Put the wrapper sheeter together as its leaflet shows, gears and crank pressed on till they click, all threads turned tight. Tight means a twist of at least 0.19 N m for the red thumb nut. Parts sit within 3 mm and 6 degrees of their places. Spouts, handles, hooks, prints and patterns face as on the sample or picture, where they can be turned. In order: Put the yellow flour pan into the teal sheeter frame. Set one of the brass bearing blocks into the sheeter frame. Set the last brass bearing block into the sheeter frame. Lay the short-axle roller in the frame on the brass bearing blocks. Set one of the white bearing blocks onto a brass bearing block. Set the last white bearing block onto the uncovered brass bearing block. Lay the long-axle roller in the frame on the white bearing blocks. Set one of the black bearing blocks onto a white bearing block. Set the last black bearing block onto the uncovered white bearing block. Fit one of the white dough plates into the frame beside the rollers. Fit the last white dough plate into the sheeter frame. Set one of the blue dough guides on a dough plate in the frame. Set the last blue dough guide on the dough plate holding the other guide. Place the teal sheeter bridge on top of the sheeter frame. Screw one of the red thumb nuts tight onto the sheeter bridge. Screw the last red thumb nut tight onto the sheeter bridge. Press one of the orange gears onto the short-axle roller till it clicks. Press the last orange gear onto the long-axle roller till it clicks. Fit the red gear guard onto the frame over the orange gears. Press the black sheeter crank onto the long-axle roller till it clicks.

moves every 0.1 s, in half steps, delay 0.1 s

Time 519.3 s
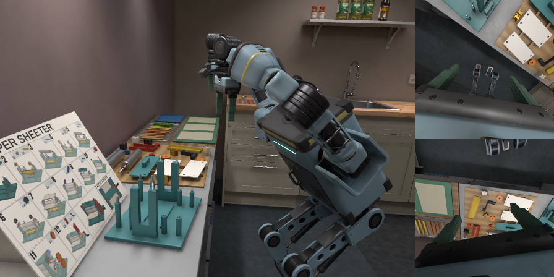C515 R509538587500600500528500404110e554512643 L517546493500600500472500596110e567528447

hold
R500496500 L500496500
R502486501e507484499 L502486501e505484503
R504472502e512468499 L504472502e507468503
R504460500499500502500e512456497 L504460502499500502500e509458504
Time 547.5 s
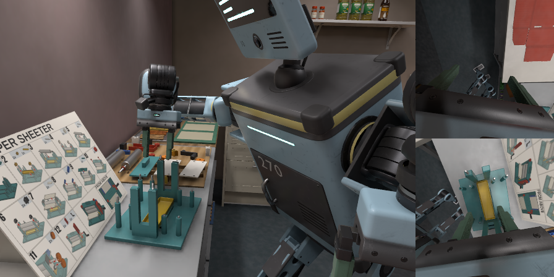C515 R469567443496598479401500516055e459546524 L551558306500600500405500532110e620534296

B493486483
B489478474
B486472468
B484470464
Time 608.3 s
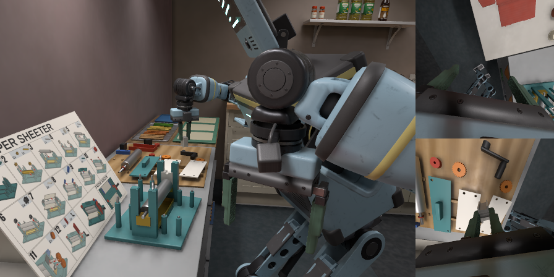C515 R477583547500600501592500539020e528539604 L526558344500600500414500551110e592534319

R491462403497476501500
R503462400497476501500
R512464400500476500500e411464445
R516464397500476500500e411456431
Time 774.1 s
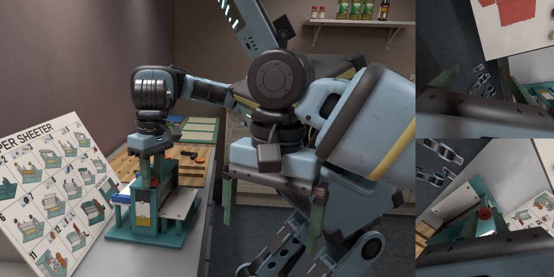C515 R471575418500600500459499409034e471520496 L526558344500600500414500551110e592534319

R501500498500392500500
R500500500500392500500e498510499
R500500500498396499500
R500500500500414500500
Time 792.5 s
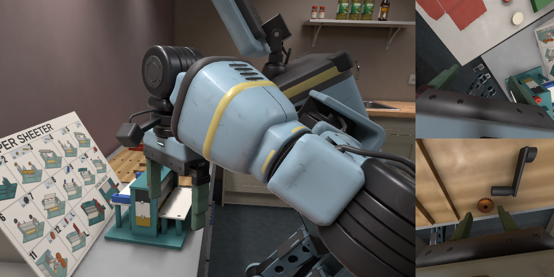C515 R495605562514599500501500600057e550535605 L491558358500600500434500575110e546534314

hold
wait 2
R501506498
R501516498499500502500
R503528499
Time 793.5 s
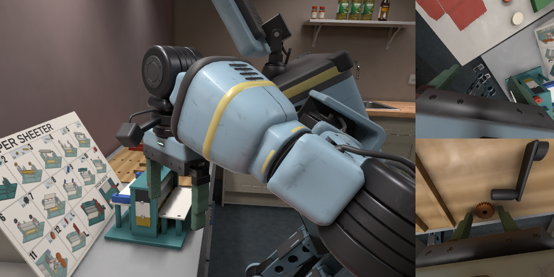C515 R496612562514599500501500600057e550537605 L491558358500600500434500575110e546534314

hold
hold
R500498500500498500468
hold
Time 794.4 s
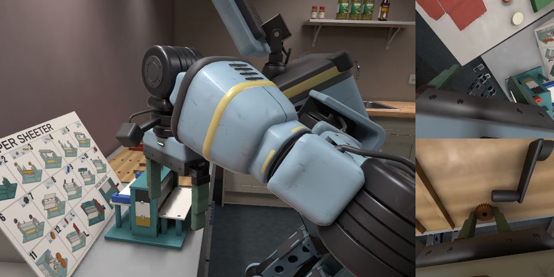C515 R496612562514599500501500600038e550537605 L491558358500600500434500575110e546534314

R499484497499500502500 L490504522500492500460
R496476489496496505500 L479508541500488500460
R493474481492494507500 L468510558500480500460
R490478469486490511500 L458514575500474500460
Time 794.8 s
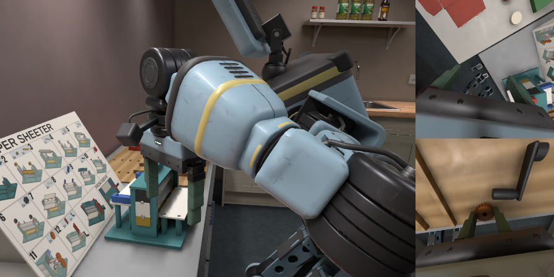C515 R495609561512599499499501600038e551537605 L489559363500600500430500571096e542532315

R487484458482486516500 L452516588500470500460
R484490450478484518500 L449518593500468500460
R484494446476484522500 L451518594502468501460e411472549
R484494444476484522500 L452520592502468501462e417470554
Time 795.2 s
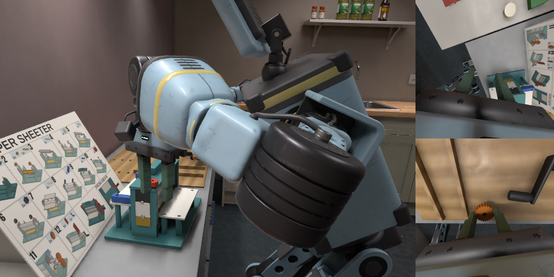C515 R493605553502599487489513599038e553537605 L479562381500600499416501554038e523526322

R484494446476484522500 L451520590501468503500
R484492446475484521500 L455532581499468502500
R484492446475484521500 L462548571500470500500
R484492444476482522500 L471564553502474501500
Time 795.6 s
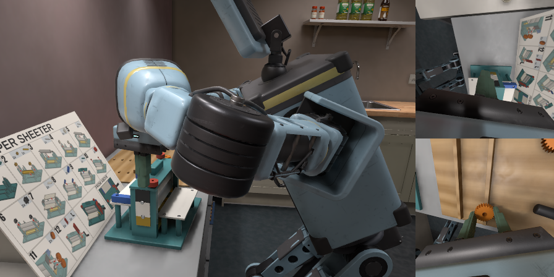C515 R489604541489594469474527593038e555538605 L468568401500600499405500532000e506522334

R484492444476482522500 L479576534502480501500
R484492444476484522500 L490576517502488501500e483522512
R485492447476484522500 L497566507502494501500e491520505
R487492448477484520500 L501546503
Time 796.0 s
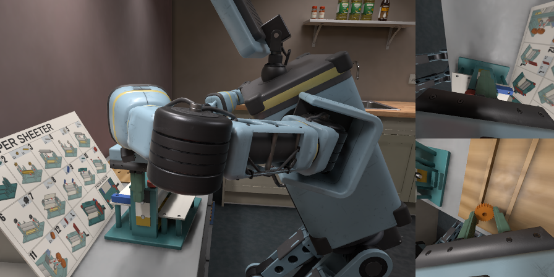C515 R485602528479585451457537582038e554539605 L463583409501600500402501517000e498526341

R486492445477484520500 L502530501
R486490445476482522500 L500514500
R488490446475482521500
R488490446475482521500e469502494
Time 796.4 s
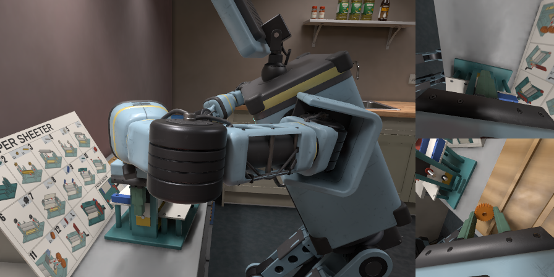C515 R482600515474569432438542566038e548540604 L463590410500600500401500517000e497529341

R487490448476484522500
R487488448476484522500
R489488448477482520500
R489490448476482522500
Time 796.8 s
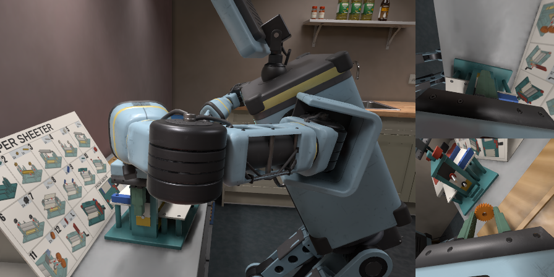C515 R480598505474554420426543552038e543542603 L463590410500600500401500517000e497529341

R489490448476484522500
R489488448476484522500
R491488449476482522500
R491490449476482522500
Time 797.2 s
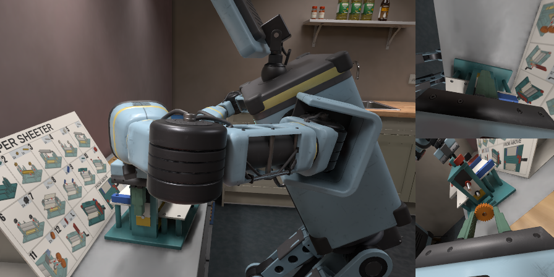C515 R477596493478535409414538535038e536552600 L463590410500600500401500517000e497529341

R491494454479484521500
R493502463483488518500
R497510474485492513500
R499514484
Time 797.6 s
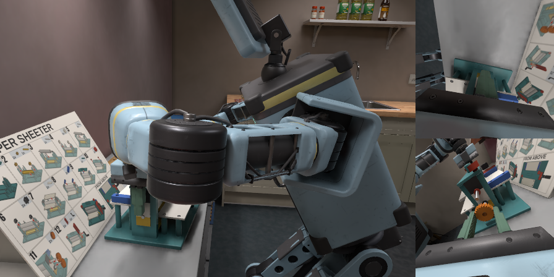C515 R476595483486517403406528519038e532565594 L463590410500600500401500517000e497529341

R500514491496498503500
R499508497
R500504500
hold
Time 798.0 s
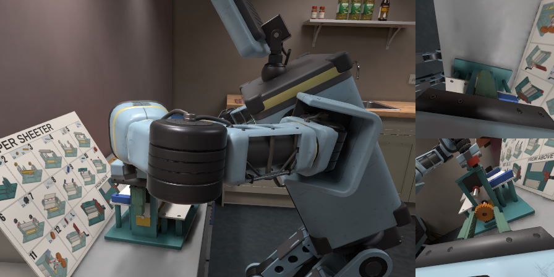C515 R475598481487513402405526516038e531570592 L463590410500600500401500517000e497529341

hold
R499500497 L499500502
R497498492502500501500 L500500504500498500500
R496498485 L500498509
R495498482 L499498511
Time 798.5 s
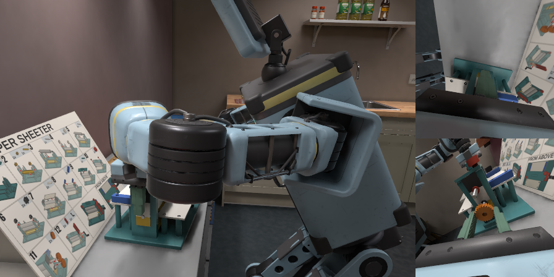C515 R475598480487513402405526516038e531570592 L463590410500600500401500516000e497529341

R495500482501500503500 L499498511
R497500483 L501498512
R498500486500500500500 L502498510498500499500
R499500488 L501498507
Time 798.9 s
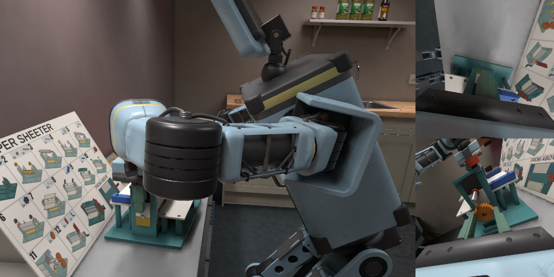C515 R474598476487514402404525516038e527571589 L463590413500600500401500516000e495529343

R499500493
R498500495
hold
hold
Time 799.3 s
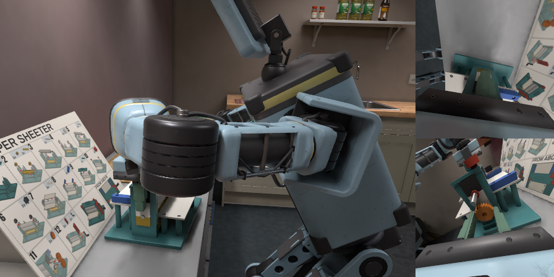C515 R474598475487514402404525516038e526572589 L463590413500600499401500516000e495529344

hold
R500500496
R499500493
R499500488 L501500503
R497500488 L501500507
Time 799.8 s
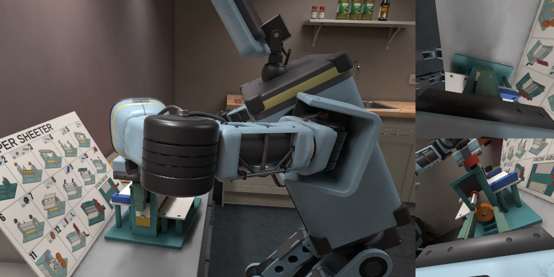C515 R474598474487514402404525516038e526572588 L463590413500600500401500516000e495529344

R497500488 L500500509
R497498483 L501502512
R497498479 L502502514
R496498476 L503502517
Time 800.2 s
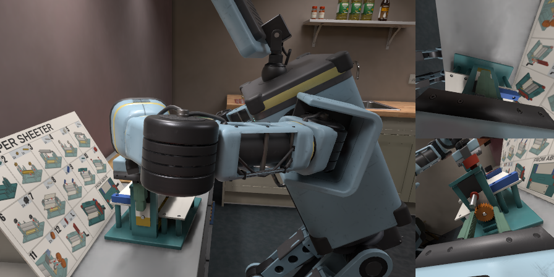C515 R474598473487514402404525516038e525572588 L463589414500600499401500515000e495529344

R497498474 L502500519
hold
R496498471
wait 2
R497500479 L502500514
R498500486 L500500509
R499500493 L500500504
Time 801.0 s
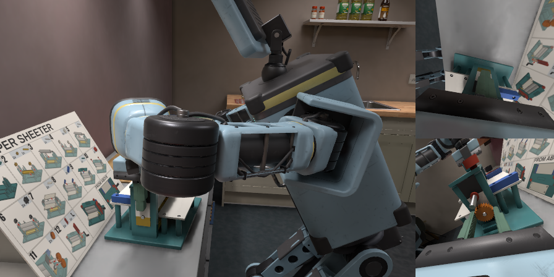C515 R473598473488514402404525516038e525572588 L463590414500600500401500515000e495529344

R501502498 L498500499500500500500
L499500497
hold
R500502500
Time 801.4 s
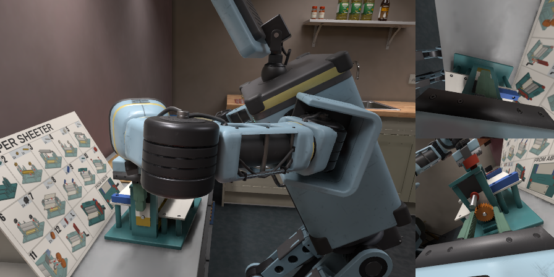C515 R474598473487514402404525516038e525572588 L463590413500600500401500516000e495529343

hold
R500502500500500500510
R500502500500500500507
hold
hold
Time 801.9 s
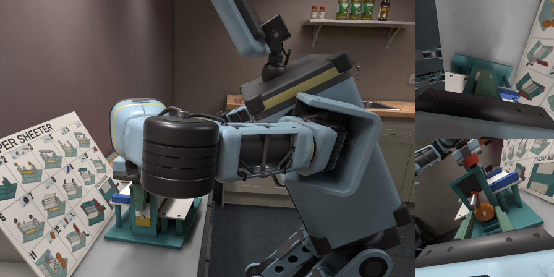C515 R474598473488514402404525516045e525572588 L463590413500600500401500516000e495529343

hold
hold
R502498510
R504498520
R505498536e519482520
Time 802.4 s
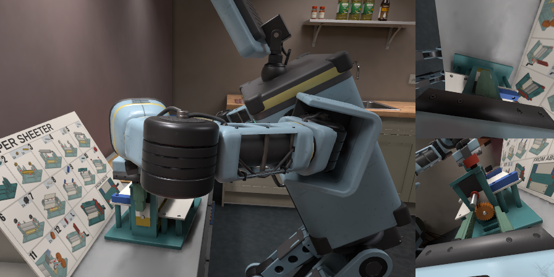C515 R474598475487514402404525516045e527572589 L463590413500600500401500516000e495529343

R506498549503500499511e525472527
R502498561510498498500e526462530
R501502564518496500500
R494506564526496501500
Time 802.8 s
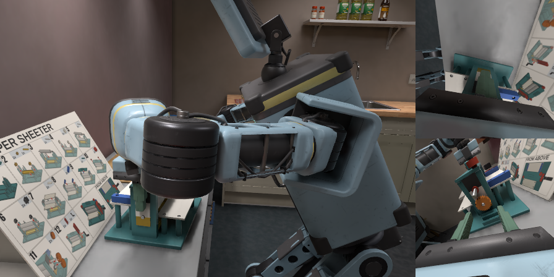C515 R474598487488521403404524517056e532564595 L463589413500600500401500516000e495529343

R489510561531496499500
R484512561534496498500
R484512561536496499500
R485512564537494497500
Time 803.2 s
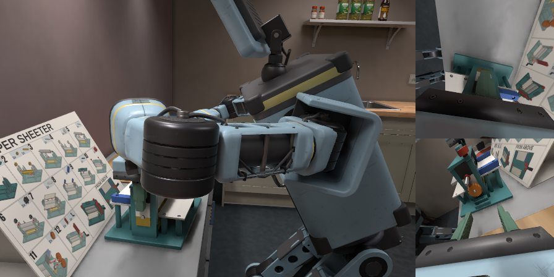C515 R472599499491541409404520519056e533556598 L463590413500600500401500516000e495529343

R485512564537494497500
R484512566536494499500
R484510566536494499500e496466503
R485510564536496499500
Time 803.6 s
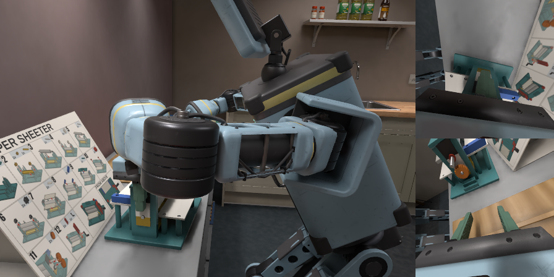C515 R469602513495564423403516520056e533548599 L463590413500600500401500516000e495529343

R483508565538496500500
R484510566536494499500
R484508566536494499500
R486508567537494497500
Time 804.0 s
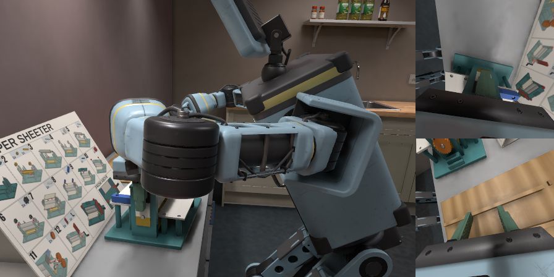C515 R465604530498584446403510520056e531542599 L463590413500600500401500516000e495529343

R485508568537496497500
R484508567536496499500
R484506567536494499500
R484506567538494500500e486482493
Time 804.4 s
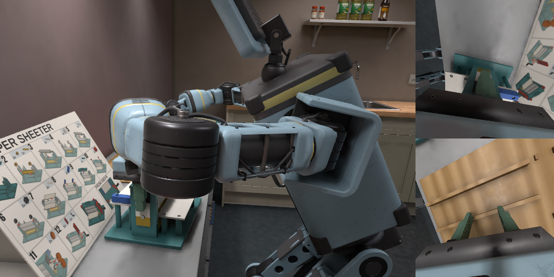C515 R462605545501595470402507519056e528540597 L463590413500600500401500516000e495529343

R484506567538494500500e486480493
R484504567536494499500 L500500500e500494500
R485502568536496499500
R486502562531496499500
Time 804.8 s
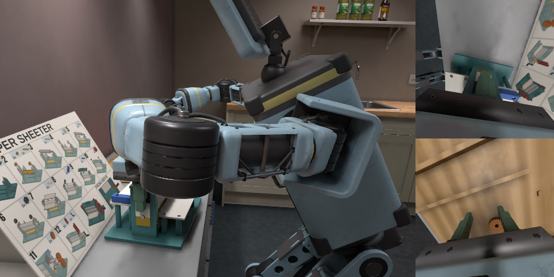C515 R458606558501600494401502516056e526537596 L463589413500600500401500516000e495529343

R489504552528496498500
R489502537521496499500
R494502522513498500500
R498500510506500501500
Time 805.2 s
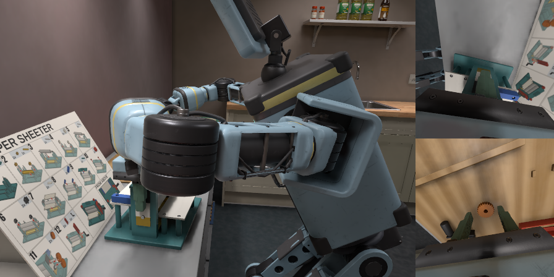C515 R456607568502599512401501514056e523535595 L463590413500600500401500516000e495528344

hold
hold
hold
R502506501
R501512503
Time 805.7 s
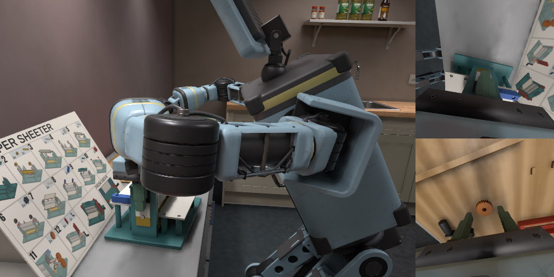C515 R456607569502599514401500514056e523535594 L463590413500600500401500516000e495528344

R501520503
R501524503502498501500
R501522503
R501514503
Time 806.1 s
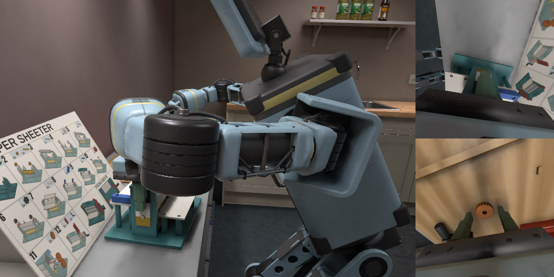C515 R456611569502599514401500513056e523537594 L463590413500600500401500516000e495528344

R501508503
hold
R500500500
R500500500500500500468
hold
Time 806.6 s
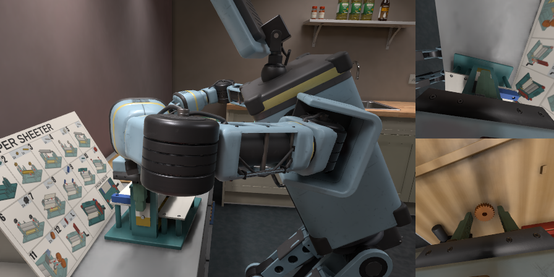C515 R456613570502599515401500513056e523537594 L463590413500600500401500516000e495528344

hold
hold
hold
hold
R501492498
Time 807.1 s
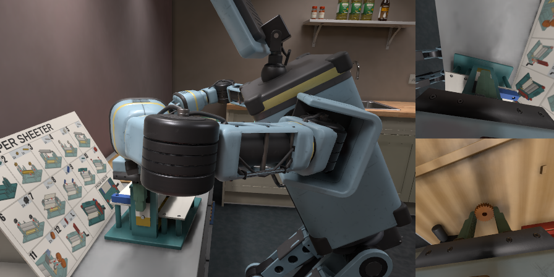C515 R456613570502599515401500513038e523537594 L463590413500600500401500516000e495528344

R500482496497500501500
R502474486492500503500
R506470474486500502500
R508474460479500503500
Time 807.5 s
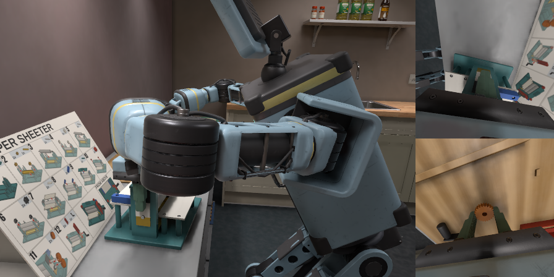C515 R457608567500599511401499513038e524537595 L463590413500600500401500516000e495528344

R512480446471498506500
R515486436468498507500
R515488432465498508500
R515490430463498507500
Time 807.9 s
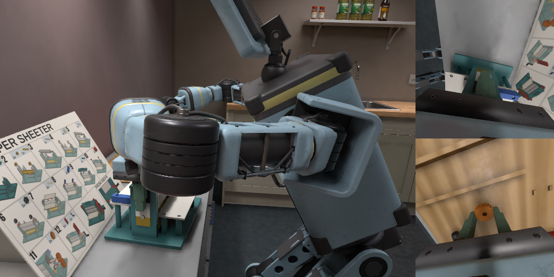C515 R460604553495599486401497512038e529537598 L463590413500600500401500516000e495528344

R515488432463498507500
R515488432463498507500e522502510
R515488432463498507500
R515486432463500507500
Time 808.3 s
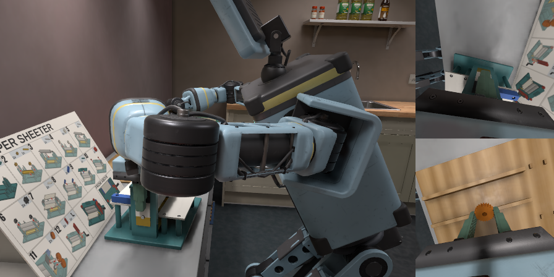C515 R463601538491591460401495512038e534539600 L463590413501600500401501516000e495529344

R516486433463500509500
R516486433464498510500
R516486434465498508500
R515484432463498507500
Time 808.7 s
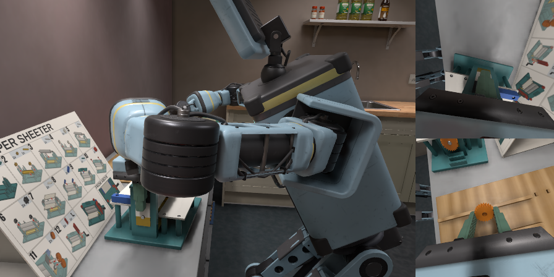C515 R466599525486578440401492513038e537541601 L463589413500600500401500516000e495528344

R516484434463498507500
R516484434463498507500
R516484434463498507500
R516482434464498510500
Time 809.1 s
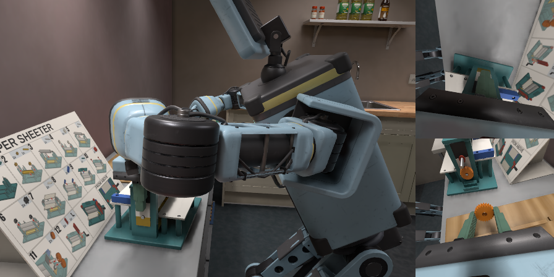C515 R469595511483558421401491514038e538545601 L463590413500600500401500516000e495529344

R517482435464498510500
R516482437463498507500
R516482439463498507500
R516484443468498507500
